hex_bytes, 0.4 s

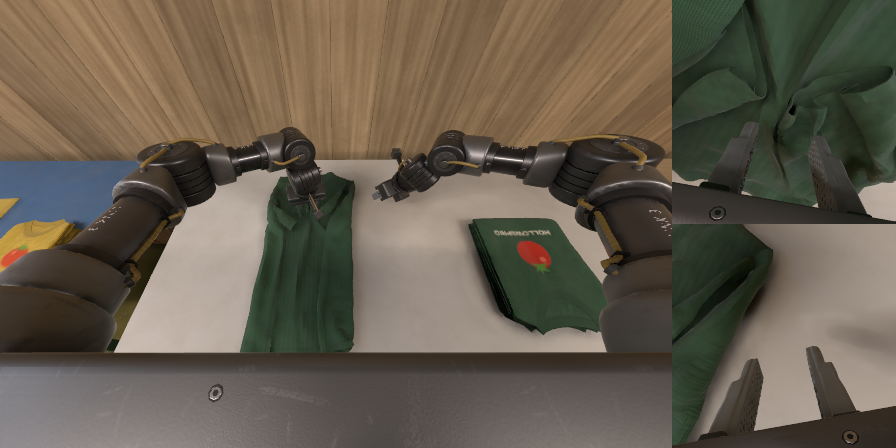R 153 559 515, -27 85 45, 86 1 50, 39. L -98 596 498, -8 94 33, -97 0 -24, 44. Base. Head 0 55. Camera 659, 0 82 57, 100 0 0

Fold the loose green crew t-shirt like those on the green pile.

800800800800800800A5D7FB869840800800800A06800800800800800
